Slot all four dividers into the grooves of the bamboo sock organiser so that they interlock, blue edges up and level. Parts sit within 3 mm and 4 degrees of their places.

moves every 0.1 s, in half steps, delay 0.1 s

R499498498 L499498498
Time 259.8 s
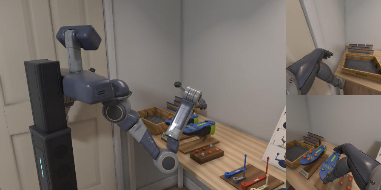C515 R559607551479581555574477563096t515488623i521606624m504606625r487607622l472604602e519637477 L438597641560580508469532411096t515512623i521394624m504394625r487393622l472396602e366634599

R499496498 L499496498
R499490498e500492500 L499490498e500492500
R499482498e498482501 L499482498e501482497
R499472498e498472501 L499472498e501474497
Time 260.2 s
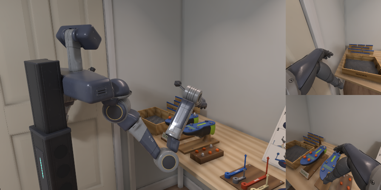C515 R559605551479581555574477564096t515488623i521606624m504606625r487607622l472604602e520636477 L438595641560580508469532410096t515512623i521394624m504394625r487393622l472396602e366633599

R499464498e500466500 L496464497e502466499
R499458498e502460499 L497458499e501460502
R499452498e505456502 L499452498e499452507
R499450498e505454502 L499450498e498452510
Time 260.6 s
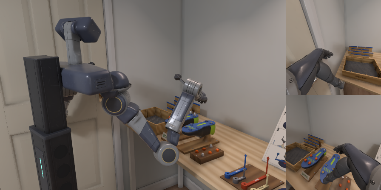C515 R559597551479581555574477563096t515488623i521606624m504606625r487607622l472604602e520628477 L438587641560580508469532410096t515512623i521394624m504394625r487393622l472396602e366626600

R497452499e504456500 L499452498e499454507
R497458499e500460500 L499456498e501458502
R498460496e498460501 L499460498e502462499
R498458496e500460500 L499460498e502462499
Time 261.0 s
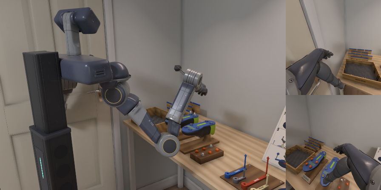C515 R559587551479581554574477563096t515488623i521606624m504606625r487607622l472604602e521618477 L438576641560580508469532410096t515512623i521394624m504394625r487393622l472396602e366615601

R499460498e500460500 L498460496e501462497
R499460498e498460501 L498460496e499460498
R499458498e500460500 L499458498e500458500
R497460499e500460500 L497458499e502460499
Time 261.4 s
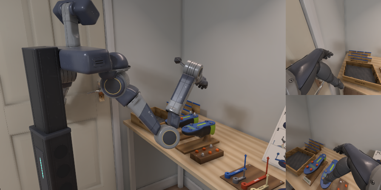C515 R559578551479581555574477563096t515488623i521606624m504606625r487607622l472604602e521609477 L438567641560580508469532410096t515512623i521394624m504394625r487393622l472396602e366606601

R499458498e500460500 L497458499e501460502
R499460498e500460500 L499460498e500460500
R499458498e500460500 L499458498e501460502
R499460498e498460501 L499460498e502462499
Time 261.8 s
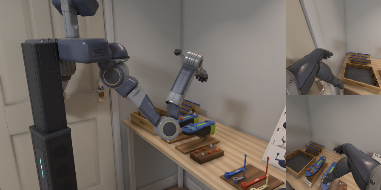C515 R559569551479581554574477564096t515488623i521606624m504606625r487607622l472604602e521600477 L438558641560580508469532410096t515512623i521394624m504394625r487393622l472396602e366597601

R499460498e498460501 L499460498e502460499
R497458499e498460501 L498458496e500460500
R496456497e503458501 L498456496e499458503
R498458496e503460501 L497458499e499460503
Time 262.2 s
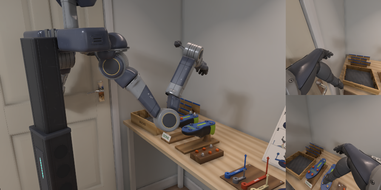C515 R559559551479581554574477563096t515488623i521606624m504606625r487607622l472604602e520591477 L438549641560580508469532410096t515512623i521394624m504394625r487393622l472396602e366588601

R499460498e500462500 L497460499e500462500
R499460498e498460501 L499460498e502462499
R499460498e498460501 L499460498e502460499
R499458498e500460500 L498458496e502460499
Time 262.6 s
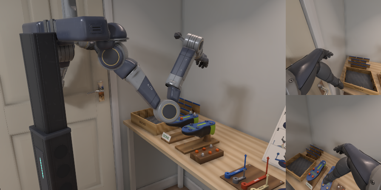C515 R559550551479581555574477563096t515488623i521606624m504606625r487607622l472604602e521582477 L438540641560580508469532410096t515512623i521394624m504394625r487393622l472396602e366579601

R499460498e500460500 L498458496e502460499
R498464496e496462500 L499464498e502464495
R496472497e491468500 L499472498e503472487
R497480499e496478500 L498480496e503480492
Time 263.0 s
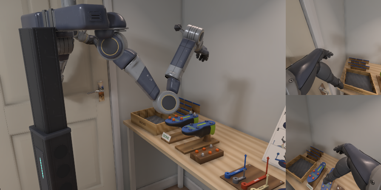C515 R559542551479581554574477563096t515488623i521606624m504606625r487607622l472604602e520573477 L438532641560580508469532410096t515512623i521394624m504394625r487393622l472396602e366570600

R499488498e500488500 L496488497e502490499
hold
hold
L499498498
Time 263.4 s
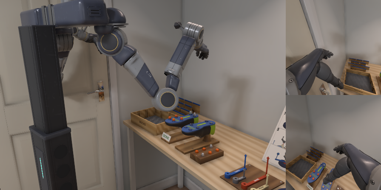C515 R559540551479581554574477563096t515488623i521606624m504606625r487607622l472604602e519570477 L438530641560580508469532410096t515512623i521394624m504394625r487393622l472396602e366568599

L499498498
hold
B502499498
B509498494
B518495488
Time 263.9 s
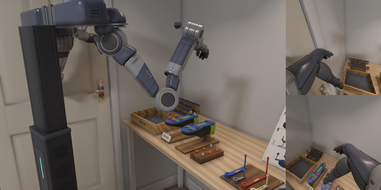C515 R559540551479581555574477563096t515488623i521606624m504606625r487607622l472604602e519570477 L439530641560580508469532411096t515512623i521394624m504394625r487393622l472396602e367568599

B527492481
B535489475
B542487471
B547485467
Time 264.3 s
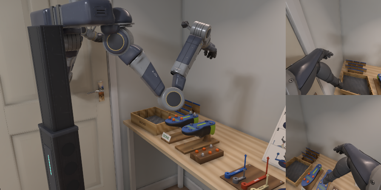C515 R571540548482581556577476559096t515488623i521606624m504606625r487607622l472604602e528570477 L455530645561579504464532412096t515512623i521394624m504394625r487393622l472396602e382568607

B550484464
B552484463
B552484463
B550484464
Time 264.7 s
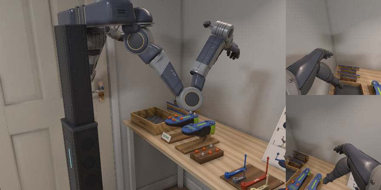C515 R597540542488581557583477550096t515488623i521606624m504606625r487607622l472604602e545570476 L493530651560580497454532417096t515512623i521394624m504394625r487393622l472396602e415568621

B547485466
B543487469
B538489473
B530491479
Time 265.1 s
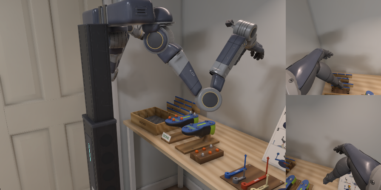C515 R620540533494581558588477541096t515488623i521606624m504606625r487607622l472604602e561570472 L528530652560580491446532422096t515512623i521394624m504394625r487393622l472396602e447568631

B522493485
B513496491
hold
hold
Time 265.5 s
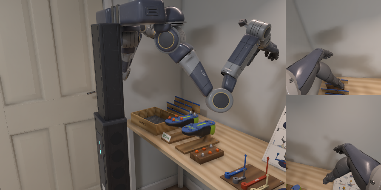C515 R631541527497581559590477537096t515488623i521606624m504606625r487607622l472604602e569570470 L545530651559580488442532425096t515512623i521394624m504394625r487393622l472396602e463568634

hold
hold
hold
hold
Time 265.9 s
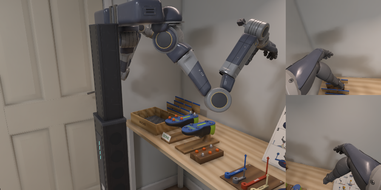C515 R629540527497581559590476537096t515488623i521606624m504606625r487607622l472604602e569570470 L543530651559580488442532425096t515512623i521394624m504394625r487393622l472396602e463568634

hold
hold
hold
hold
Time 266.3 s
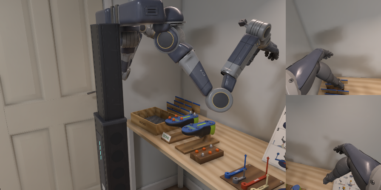C515 R630540528497581558590477537096t515488623i521606624m504606625r487607622l472604602e569570470 L545530651559580488442532425096t515512623i521394624m504394625r487393622l472396602e463568634

hold
Lr500504501
Li501500500m501500500r500524499l501512505
Li502500500m502500500r501558481l505543504
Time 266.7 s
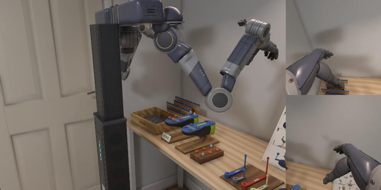C515 R630540528497581558590477537096t515488623i521606624m504606625r487607622l472604602e569570470 L544530651559580488442532425096t515512623i521394624m504394625r487394622l472396602e463568634

Lr502560455l507563481
Li502500500r502540450l505551457
Ll503524457
Lr501502488
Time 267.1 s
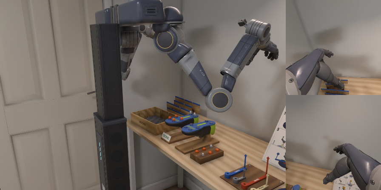C515 R630540528497581558590477537096t515488623i521606624m504606625r487607622l472604602e569570470 L544530651559580488442532425096t515512623i523395624m506394625r489459583l478459587e463568634

Ll501499491
Lr501500498 E503504
Lr500499496l500499497 E514520
Lr500499496 E528540
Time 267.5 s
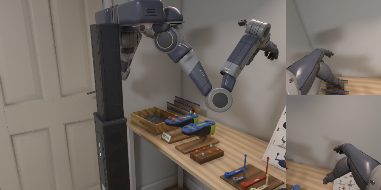C515 R630540528497581558590477537096t515488623i521606624m504606625r487607622l472604602e569570470 L544530651559580488442532425096t515512623i524395624m506394625r490461570l479461561e463568634

Ll500500499 E535551
E529542
hold
hold
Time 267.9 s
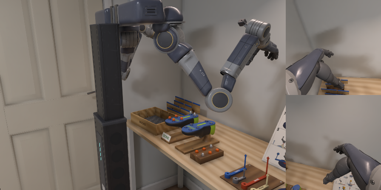C515 R630540528497581558590477537096t515488623i521606624m504606625r487607622l472604602e569570470 L544530651559580488442532425096t515512623i524395624m506394625r490460567l479461560e463568634

hold
hold
hold
hold
L511498512t500498501i500503501m500502500
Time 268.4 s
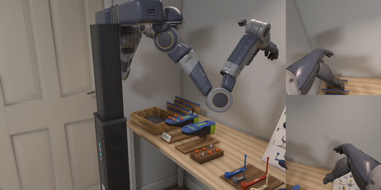C515 R630540528497581558590477537096t515488623i521606624m504606625r487607622l472604602e569570470 L544530651559580488442532425096t515512623i524395624m506394625r490460566l479461560e463568634

L526498528502500503500t500490501i500513501m500510500
L543500548504502509500t500489501i500515501m500512500
L555500564506504515500t500486501i500512500m500512500
L561502569509506518500t500488500i500510500m500512500
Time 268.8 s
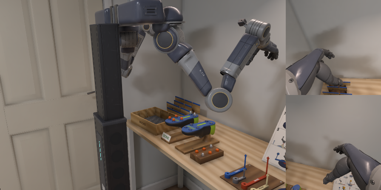C515 R630540527497581558590477537096t515488623i521606624m504606625r487607622l472604602e569570470 L552530659555583489440530426081t515502624i524408626m506404625r490460566l479461560e466564639

L564508570510506520500t500487500i500511500m500512500e534446547
L559526563510504520500t500488500i500511500m500512500e529458533
L550548555511504519500t500488500i500511500m500512500
L538570542511506519500t500489500i500512500m500512500
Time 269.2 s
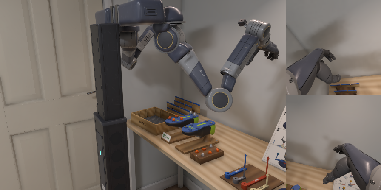C515 R630540528497581558590477537096t515488623i521606624m504606625r487607622l472604602e569570470 L565535675540591493432525431053t515488625i524421626m506418625r490460566l479461560e473553649

L526586525513506521500t500491500i500513500m500512500
L518594514513504521500t500491500i500506500m500511500e503520488
L513596511513504521500t500492500i500505500m501505500
L510596510513506518500t500497500m501504500
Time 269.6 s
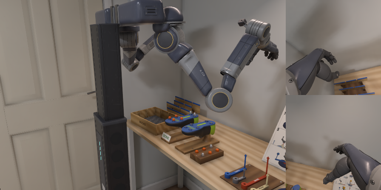C515 R630540528497581558590477537096t515488623i521606624m504606625r487607622l472604602e569570470 L571555681525597500425519436028t515476625i524433626m506433625r490460566l479461560e476555648

L510596507513506518500m500501500
L510594507513506521500t500495499i499503499m500504499r500500499l500500499e507518485
L512594506513506521500t500498500i500500499m500501500l501500500e507512490
L510596507513506518500i500499500l501500500e511514487
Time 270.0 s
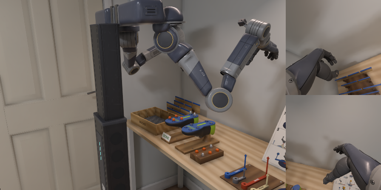C515 R630540528497581558590477537096t515488623i521606624m504606625r487607622l472604602e569570470 L573576684510599508420513442021t515472624i523436625m506436625r490460566l479461559e477560644

L510596507513506518500m500499500l500500501e515516487
L510596507514506519500m500499500e519514489
L510596507516504518500e523512491
L510596507515504517500e526508491
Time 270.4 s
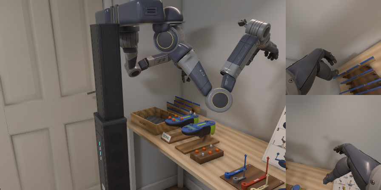C515 R630540528497581558590477537096t515488623i521606624m504606625r487607622l472604602e569570470 L575599686496598518416506447022t515472625i524434626m507435625r490460566l479461560e480563641

L510596507515506517500
L509592506513506515500
L509584506510504510500
L506564505505502506500
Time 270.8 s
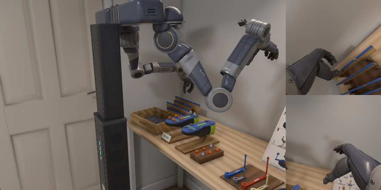C515 R630540528497581558590477537096t515488623i521606624m504606625r487607622l472604602e569570470 L577620688485595528413501450022t515472625i524434626m507435625r490460566l479461560e486565639

L502542503
L498518501502500499500
hold
L497498500
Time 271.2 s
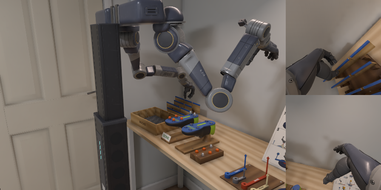C515 R630540528497581558590477537096t515488623i521606624m504606625r487607622l472604602e569570470 L578628689483594530413500451022t515472625i524434626m507435625r490460566l479461560e490566637

hold
hold
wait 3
L496496498
hold
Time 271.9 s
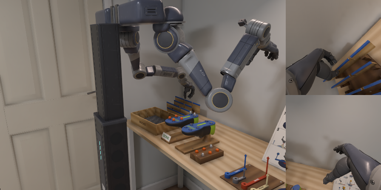C515 R630540528497581558590477537096t515488623i521606624m504606625r487607622l472604602e569570470 L578628689484594530413500451022t515472625i524434626m507435625r490460566l479461560e490566637

hold
L499498498
hold
L499500498t500499500i500501500
L499518498t500494498i500503499m500502499l500500499
L500536500t500498500i500502500m500502500
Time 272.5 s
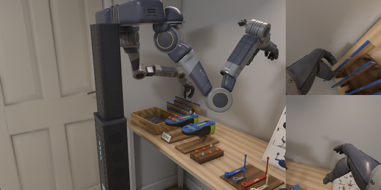C515 R630540528497581558590477537096t515488623i521606624m504606625r487607622l472604602e569570470 L578628689484594530413501451022t515471625i524435626m507435625r490460566l479461560e490567637

L498540501t500495499i500502499m500502499
L499534498t501493498i499504499m500503499r500499498l501500498
L498518497t500501500i500501500m500500501r500500501l501500500
Li500499501m500499501
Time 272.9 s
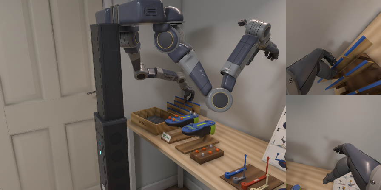C515 R630540528497581558590477537096t515488623i521606624m504606625r487607622l472604602e569570470 L578637689483594530413500451011t516465623i523439624m507438624r490460565l479461558e492567635

L497498500l500500501
Lt500499501i500503500m500504500
Lt500497501i500505500m500505500
Lt500496500i500506500m500505500
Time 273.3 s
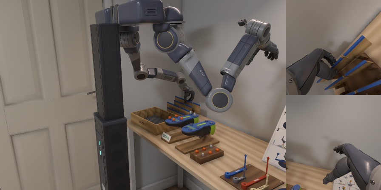C515 R630540527497581558590477537096t515488623i521606624m504606625r487607622l472604602e569570470 L578637689484594530413500451014t515468624i524439625m507438625r490460566l479461559e492568635

Lt500495500i500505500m500505500
Lt500495500i500506500m500505500
Li500506500m500505500
Lt500495500i500505500m500506500
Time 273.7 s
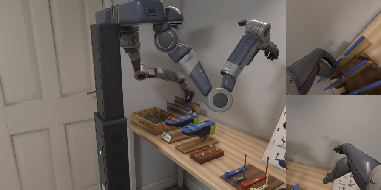C515 R630540528497581558590477537096t515488623i521606624m504606625r487607622l472604602e569570470 L578637689484594530413500451003t515463625i524445626m507445626r490460566l479461559e492568635

L497498500t500496499i499502499m500501499r500500499
Lt501490497i499503498m499502498r500500498l500500498
Lt501485494i498505497m499504496r500500497
Lt501487495i499506497r500500497l501500497
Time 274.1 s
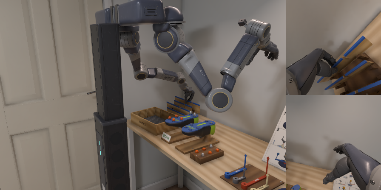C515 R630540527497581558590477537096t515488623i521606624m504606625r487607622l472604602e569570470 L578637689484594530413500451001t515462625i524446626m506445625r490460565l479461558e492568635

Lt501487495i498509497m500508497r500500497
Lr500500497l501499497
Lr500500497
hold
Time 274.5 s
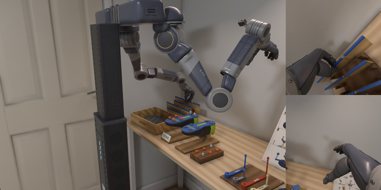C515 R630540528497581558590477537096t515488623i521606624m504606625r487607622l472604602e569570470 L578637689484594530413500451000t515462624i524446626m507446625r491460561l479460555e492568635

L499496498m499506497r500500497l500500498
L497482500e500492510
L497462500e493488515
L499438498i499507497r499499498l500499498
L495424496498496501500
